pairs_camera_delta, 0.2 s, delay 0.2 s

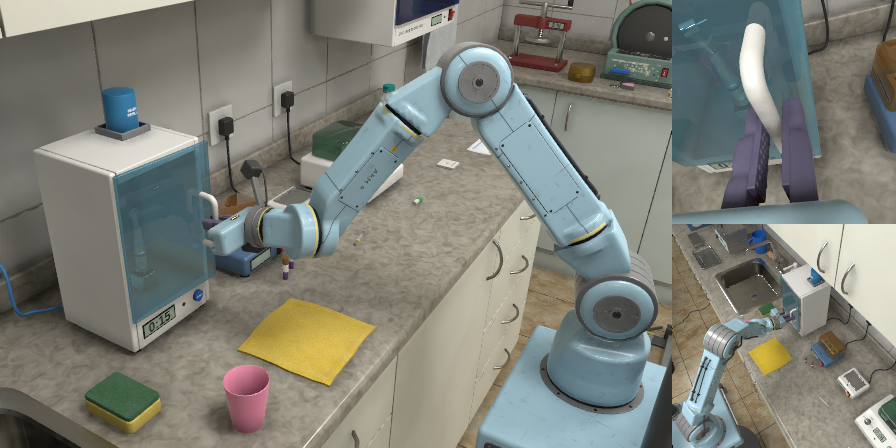R -202 -5 1120, -84 -8 54, 53 -39 76, 10. Base. Camera 724, 3 -88 -47

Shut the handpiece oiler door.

position x=-8 y=-2 z=+5 rotation rx=+0.1 ry=-0.9 rz=-0.5 grip=-4 | base forward=+0 left=+0 turn_left=+0.0
